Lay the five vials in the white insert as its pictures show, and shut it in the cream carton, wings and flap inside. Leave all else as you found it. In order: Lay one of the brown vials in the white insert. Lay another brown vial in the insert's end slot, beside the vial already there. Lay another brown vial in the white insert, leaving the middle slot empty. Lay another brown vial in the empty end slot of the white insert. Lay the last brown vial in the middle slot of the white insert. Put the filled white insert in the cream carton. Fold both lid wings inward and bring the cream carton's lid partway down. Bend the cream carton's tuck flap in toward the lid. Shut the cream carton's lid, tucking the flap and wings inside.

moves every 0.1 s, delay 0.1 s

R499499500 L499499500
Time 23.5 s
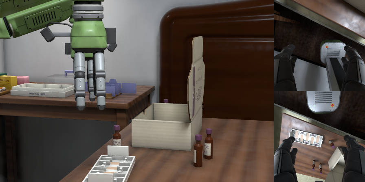C509 R476533462500600500485500599126t518426647i518574647m482574647r482426647e412486422 L463544542500600500515500401126t518574647i518426647m482426647r482574647e392497516

R499497499 L499497500
R499490499e500491500 L499490499e500491500
R499483499e500483500 L499483499e500483500
R499479500e500479500 L499479499e500479500
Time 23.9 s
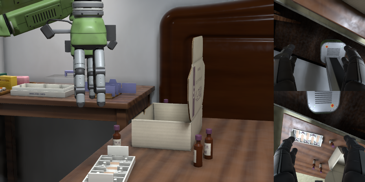C509 R476529462500600500485500599126t518426647i518574647m482574647r482426647e412482422 L463540542500600500514500401126t518574647i518426647m482426647r482574647e392493516

R499484500e500483500 L499484500e500483500
R499491500 L499491500
hold
hold
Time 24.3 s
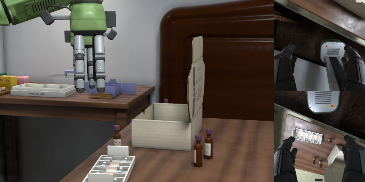C509 R476525462500600500485500599126t518426647i518574647m482574647r482426647e412478422 L463536542500600500515500401126t518574647i518426647m482426647r482574647e392489516

hold
hold
R506498495t500503500i500498500m500498500r500502500 L501500506500502499500t500497500i500503500m500503500r500497500
R515496489t500508500i500492500m500492500r500508500 L504500514500504498500t500492500i500509500m500509500r500491500
R529493482t500512500i500488500m500488500r500512500 L508500525500509497500t500488500i500512500m500512500r500488500
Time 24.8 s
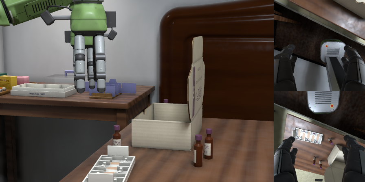C509 R477525462500600500486500599126t518427647i518573647m482573647r482427647e413478422 L463536543500600500513500401126t518573647i518427647m482427647r482573647e393489516

R540492476t500510500i500489500m500489500r500511500 L511500532501515495500t500490500i500511500m500511500r500489500
R547490471t500507499i500489499m500489499r500510499 L512500534500520493500t500492500i500511500m500511500r500489500
R549489469t500505500i500489500m500489500r500511500 L511500533500523492500t500494500i500511500m500511500r500489500
R550488468t500505500i500489500m500489500r500511500 L510500531499524492500t500495500i500511500m500511500r500489500
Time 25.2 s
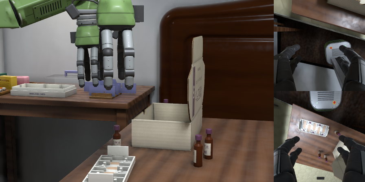C509 R495521451499600500485500599099t518441647i518557647m482557647r482443647e426474425 L468536557508600498490499400099t518559647i518443647m482443647r482557647e399492521

R550488468t500506500i500488500m500488500r500512500 L509500530499524492500t500494500i500511500m500511500r500489500
R550488468t500508500i500489500m500489500r500511500 L509500530498524492500t500493500i500511500m500511500r500489500
R551488468t500509500i500488500m500488500r500511500 L509500530497524492500t500492500i500511500m500511500r500489500
R551488468t500509500i500488500m500488500r500512500 L510500531497524492500t500491500i500512500m500512500r500488500
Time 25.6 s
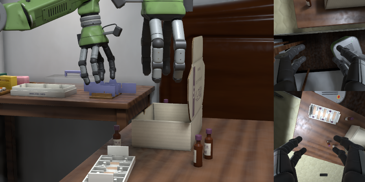C509 R516517439499600501485499599077t518449647i518543647m482543647r482457647e444468424 L473536569517598491457499410077t518550647i518457647m482457647r482543647e405493528

R551488468t500509500i500488500m500488500r500512500 L510500531496524493500t500491500i500512500m500512500r500488500
R548489470t500509500i500488500m500488500r500512500 L510500531496523494500t500491500i500512500m500512500r500488500
R544490472t500510500i500488500m500488500r500512500 L510500530496520495500t500490500i500513500m500513500r500487500
R534491478t500512500i500494500m500494500r500511500e530479492 L508499525497515496500t500488500i500507500m500507500r500493500
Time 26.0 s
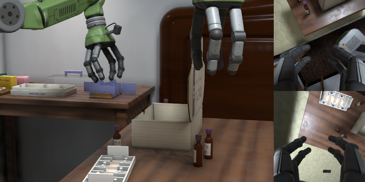C509 R537513426499600500485500599051t518461647i518528647m482528647r482471647e463460421 L477537582521595478430499429052t518539647i518471647m482471647r482529647e414489541

R522494486t500512500i500494500m500494500r500506500 L505499517498510497500t500488500i500506500m500506500r500494500
R510496493t500512500i500496500m500496500r500504500 L501499508t500487500i500504500m500504500r500496500
R502498497t500503499i500493498m500493498r500507498 Lt500496499i500508498m500508498r500492498
Rt500510496i500481493m500481493r500518493 Lt500489496i500519493m500519493r500481493
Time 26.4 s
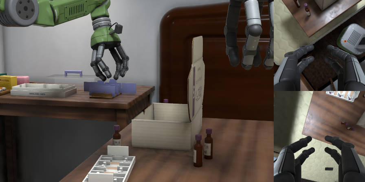C509 R545511421499600500486500599029t518476647i518521647m482521647r482480647e468455419 L480537588521594473422500438028t518523647i518479647m482479647r482521647e417487546

Rt500502500i500499500m500499500r500501500 L499498499t500497499i500502499m500502499r500498499
Rt500508499i500492498m500492498r500507498 Lt500491498i500507498m500507498r500493498
Rt500499502i500509503m500509503r500490503 Lt500502502i500490503m500490503r500510503
hold
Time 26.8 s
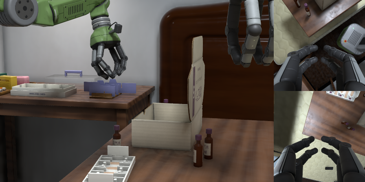C509 R545511421500600500486500599013t518482645i518512644m482512644r482489644e468456419 L479537588522594473422500438011t518516645i518489644m482489644r482511644e417487546

hold
hold
Li500499501m500499501r500501501
hold
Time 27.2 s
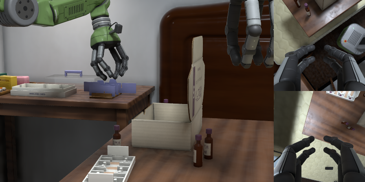C509 R545510421500600500485500599023t518480647i518519646m482519646r482480646e468456419 L479537588522594473422500437024t518520647i518480647m482480647r482520647e417487546

hold
B501502496
B504509485
B509518468
B514528452
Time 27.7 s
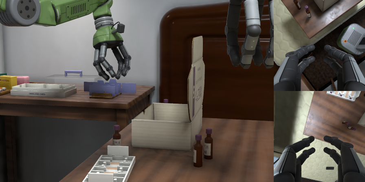C509 R544511417500600500490500599023t518480647i518519646m482519646r482480646e467456419 L485536587521594473419501441023t518520647i518480647m482480647r482520647e421487548

B519535440
L501502503 B521539432
B523541427
B522540428
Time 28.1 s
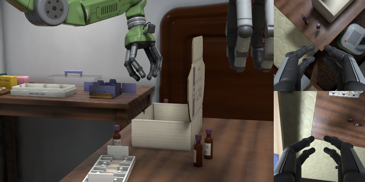C509 R539511404500600500508500600023t518480647i518519646m482519646r482480646e464456420 L514537582515594469410500457023t518520647i518480647m482480647r482520647e443487555

B520537435
B516531445
B512523459
B507513475
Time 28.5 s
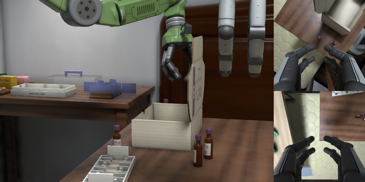C509 R534511394500600500523500597023t518480647i518519646m482519646r482480646e461456420 L535537573510594467404500471023t518520647i518480647m482480647r482520647e458487557

hold
hold
hold
hold
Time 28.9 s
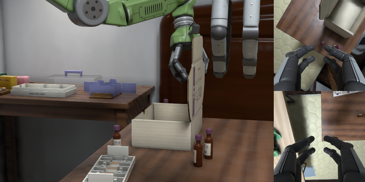C509 R532510391500600500526500597023t518480647i518519646m482519646r482480646e460456420 L538537570509594467404500474023t518520647i518480647m482480647r482520647e463487557

hold
hold
L499497500
L497494498
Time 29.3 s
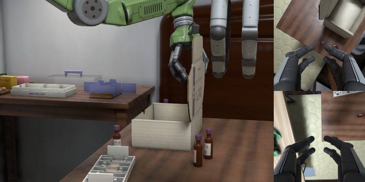C509 R532511392500600500526500597023t518480647i518519646m482519646r482480646e461456420 L538537571509594467404500474023t518520647i518480647m482480647r482520647e463487557

L495497496
L494504494
L495514494
L497519495
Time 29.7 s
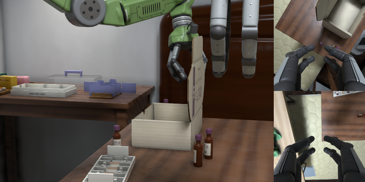C509 R532510391500600500526500597023t518480647i518519646m482519646r482480646e461456420 L536538569509594467404500474023t518520647i518480647m482480647r482520647e462488556

L499517497
L500511498
L499505499
hold
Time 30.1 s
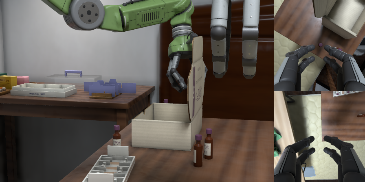C509 R532511391500600500526500597023t518480647i518519646m482519646r482480646e461456420 L537544568509594467404500474023t518520647i518480647m482480647r482520647e461490555

hold
hold
hold
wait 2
L498499499
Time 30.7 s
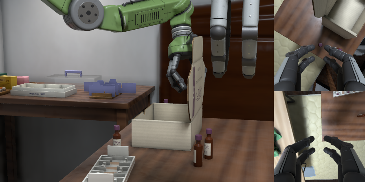C509 R532511391500600500526500597023t518480647i518519646m482519646r482480646e461456420 L537544568509594467404500474023t518520647i518480647m482480647r482520647e461490555

hold
hold
L499499500
hold
L499501500
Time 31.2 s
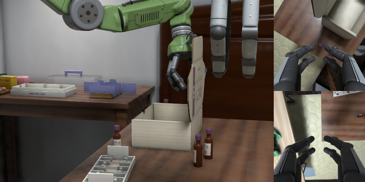C509 R532511391500600500526500597023t518480647i518519646m482519646r482480646e461456420 L536544568509594467404500474023t518520647i518480647m482480647r482520647e461490555

L498505499
L498509498
L498513496500501500500
L499514496
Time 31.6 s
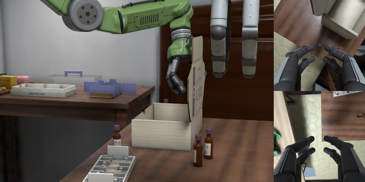C509 R532511391500600500526500597023t518480647i518519646m482519646r482480646e461456420 L536547567509594467403500474023t518520647i518480647m482480647r482520647e461491555

L499514496
L500511497t500495500i500506500m500506500r500494500
L499508498
L499504499t500495500i500506500m500506500r500494500
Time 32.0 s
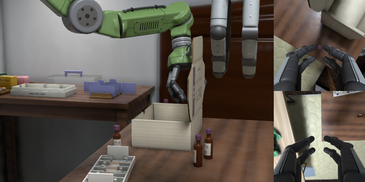C509 R532511391500600500526500597023t518480647i518519646m482519646r482480646e461456420 L536553566509594467403500474016t518516647i518484647m482484647r482516647e460492554

Lt500495500i500506500m500506500r500494500
Lt500498500i500504499m500504499r500496499
Lt500494497i500510496m500510496r500490496
Lt500489495i500517492m500515493r500485493
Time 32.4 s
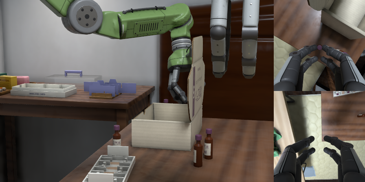C509 R532511391500600500526500597023t518480647i518519646m482519646r482480646e461456420 L536553566509594467403500474009t518513647i518488647m482491646r482509646e460493554

Lt500487494i500518491m500515492r500485492
Lt500486494i500519491m500514493r500486493
L498495498500501500500
L496487495501503500500
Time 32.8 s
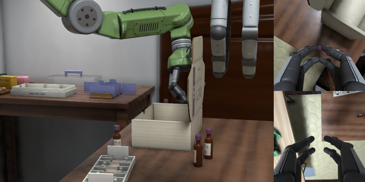C509 R532511391500600500526500597023t518480647i518519646m482519646r482480646e461456420 L536553566509594467403500475007t518512646i518489646m482494644r482505644e460493554

L493475488502508501500
L489464479503514501500
L484460468505520501500
L480461458506524500500
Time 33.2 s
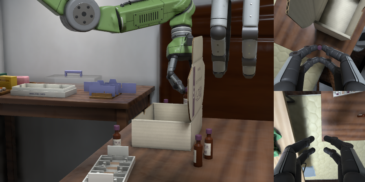C509 R532511391500600500526500597023t518480647i518519646m482519646r482480646e461456420 L532540558502596470400500492007t518512646i518489646m482495644r482505644e458490550

L478467450506526500500
L478475445506527500500
L479483441507527499500
L480489439507527498500
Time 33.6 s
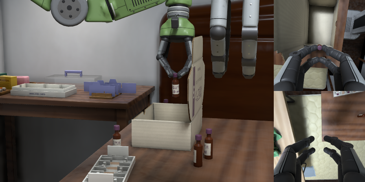C509 R532511391500600500526500597023t518480647i518519646m482519646r482480646e461456420 L524530536495598481404501529007t518512646i518489646m482495644r482505644e452487542

L480494438507526497500
L480498438508526496500
L479500437509526494500
Re501501499 L479501438509527492500e489500485
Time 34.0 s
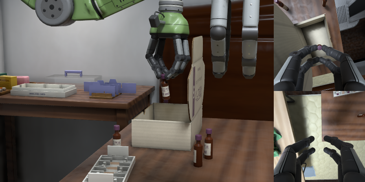C509 R532511391500600500526500597023t518480647i518519646m482519646r482480646e461456420 L516528511497600496421500562007t518512646i518489646m482495644r482505644e447488534

L477503441509527490500e487502486
L475505443509526488500
L473507446508526487500
L472507449507526485500
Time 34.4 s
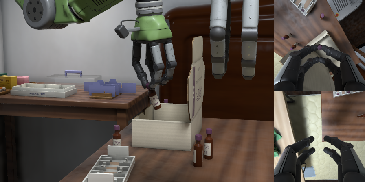C509 R532511391500600500526500597023t518480647i518519646m482519646r482480646e461456420 L507530488514599508450500586007t518512646i518489646m482495644r482505644e441490529

L471510452506525484500
L469512455505525483500
L468515457503525483500
L469518459501525483500
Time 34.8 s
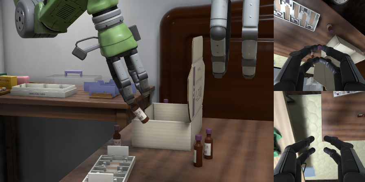C509 R532511391500600500526500597023t518480647i518519646m482519646r482480646e461456420 L496535468540592507484499599007t518512646i518489646m482495644r482505644e434496529

L472521464500522484500
L477523471499518487500
L483521480499513491500
L491516490499507495500
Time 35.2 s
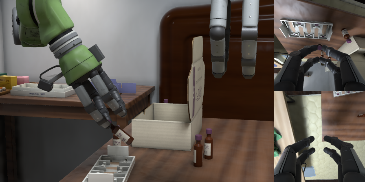C509 R532511391500600500526500597023t518480647i518519646m482519646r482480646e461456420 L487544455557582495510499600007t518512646i518489646m482495644r482505644e431499532

L496509496499503498500
hold
L499500501
hold
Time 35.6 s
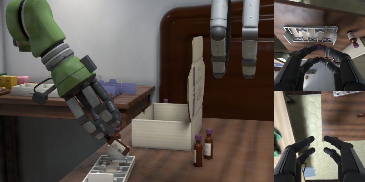C509 R532511391500600500526500597023t518480647i518519646m482519646r482480646e461456420 L486546453558581493513499599007t518512646i518489646m482495644r482505644e430500532

hold
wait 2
L500500502
hold
hold
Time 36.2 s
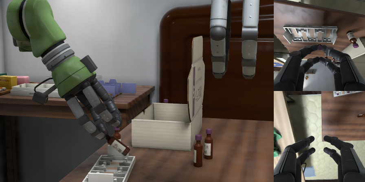C509 R532511391500600500526500597023t518480647i518519646m482519646r482480646e461456420 L486546454558581493512500599007t518512646i518489646m482495644r482505644e430500533

hold
L499503501
L498508501
L497513501
L497516501499500499500
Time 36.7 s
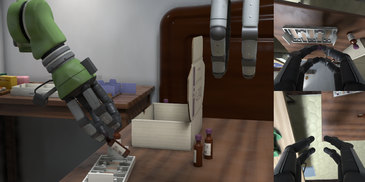C509 R532511391500600500526500597023t518480647i518519646m482519646r482480646e461456420 L486548454558581493512500599007t518512646i518489646m482495644r482505644e430500533

L497516501
L498514501
L498512501
L498510501
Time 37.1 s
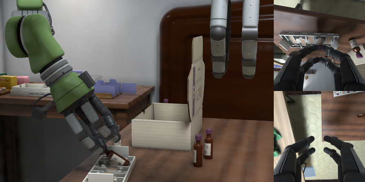C509 R532511391500600500526500597023t518480647i518519646m482519646r482480646e461456420 L485554454559581493512500599007t518512646i518489646m482495644r482505644e430501533

L498508501
L499505501t500490496i500514495m500510496r500490496
Lt500496499i500505499m500503499r500497499
L500501501t500501500i500499500m500499500r500501500
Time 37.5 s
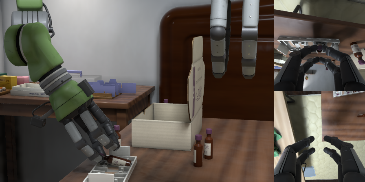C509 R532511391500600500526500597023t518480647i518519646m482519646r482480646e461456420 L485558454559581492512500599007t518512646i518488646m482494644r482506644e430501534

Lt500501500
Lt500502499i500499499m500499499r500502499
Lt500502500i500498500m500498500r500502500
Lt500502500i500498500m500498500r500502500
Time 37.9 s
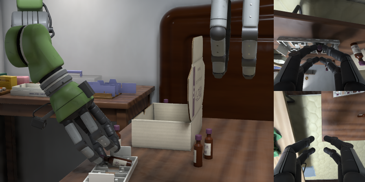C509 R532511391500600500526500597023t518480647i518519646m482519646r482480646e461456420 L485558454559581492512500599012t518514646i518487646m482492644r482508644e430501533

Lt500501500m500496501r500503501
Li500498500m500495501r500505501
Lm500494502r500506502
L500499501
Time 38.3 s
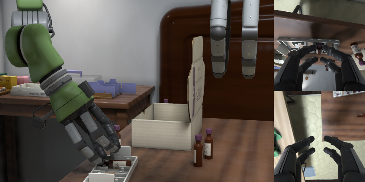C509 R532511391500600500526500597023t518480647i518519646m482519646r482480646e461456420 L485558454559581492512500599015t518516646i518485646m482489645r482511645e430501533

Lm500497501r500503501
hold
hold
L498495500m500499500r500501500
L497490501
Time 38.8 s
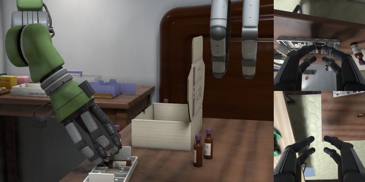C509 R532511391500600500526500597023t518480647i518519646m482519646r482480646e461456420 L485558454559581492512500599016t518516646i518484646m482484646r482516646e430501534

L497481504500502501500
L499475509501504504500t500504500i500497500m500496500r500504500
L507473518503509508500i500496500
L517475527504515513500e497498515
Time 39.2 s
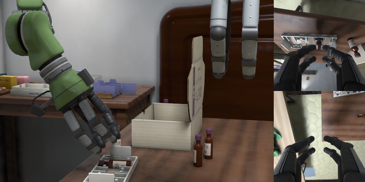C509 R532511391500600500526500597023t518480647i518519646m482519646r482480646e461456420 L484550456555583491517500599019t518518646i518482646m482482646r482518646e429500537

L527481536506519517500e497498510
L533487541507522518500e502497499
L535493546509523518500e509496490
L535496549510523518500
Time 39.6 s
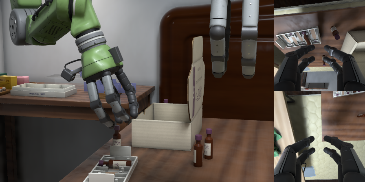C509 R532510391500600500526500597023t518480647i518519646m482519646r482480646e461456420 L495543471530594486543500590024t518520646i518480646m482480646r482520646e430499538

L533498553511523516500
L531498556512522514500
L528499558512520511500
L527500560511519509500
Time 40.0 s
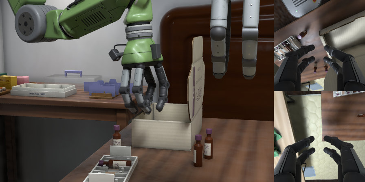C509 R532511391500600500526500597023t518480647i518519646m482519646r482480646e461456420 L508543493505600494570501572024t518520646i518480646m482480646r482520646e440496534

L524501561508518506500
L522500562506516503500
L519500562503515500500
L517499563499514498500
